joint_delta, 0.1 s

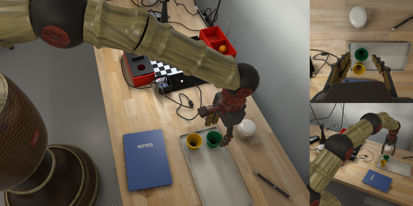R joints -4 62 15 44 0 59 -19, 836 61 103, 0 0 -100, 39 -92 0, 74. Torso joints 262. Base. Camera 665 -321 836, -6 55 -83, 100 9 -1

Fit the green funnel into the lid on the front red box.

R500514502494500491500500 B500500500
